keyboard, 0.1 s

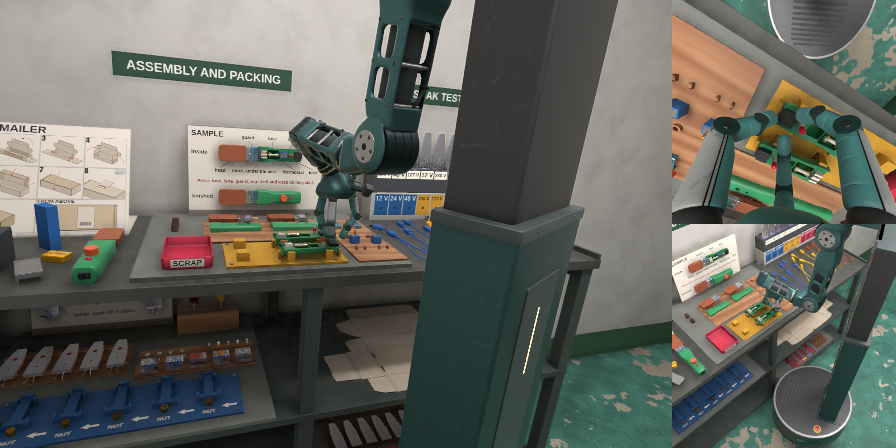R 21 282 928, 5 100 1, -95 5 -32, 29, tips 0 -18 152, 22 13 152, -22 13 152. Base. Camera 357, 2 27 96, 100 -8 0

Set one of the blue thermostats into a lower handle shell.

> d4 r3 w5 q2 x5 thumb 0 2 0 index -4 -2 0 middle 4 -2 0
